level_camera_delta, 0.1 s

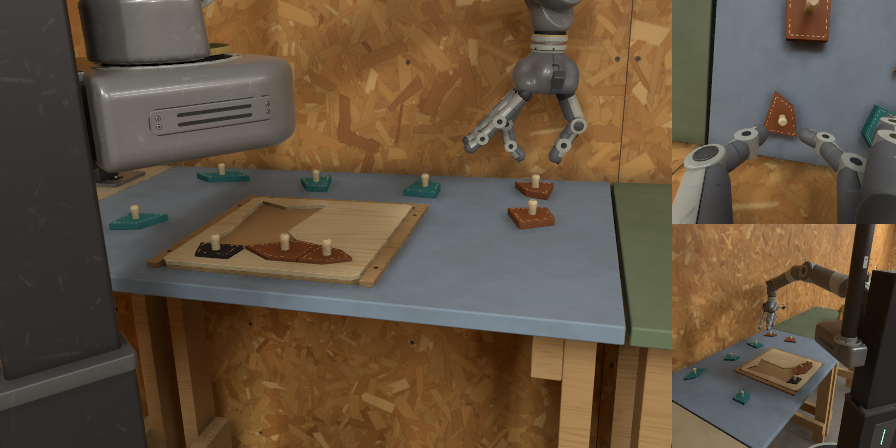R 351 286 1244, -6 100 1, -99 -6 11, 40, tips 0 -33 176, 30 121 160, 0 30 178, -30 121 160. Base. Camera 366, -1 31 95, 100 5 0

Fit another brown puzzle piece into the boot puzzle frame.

R499519500500500500479t500511500i500503497m500489500r500503497 B500500500
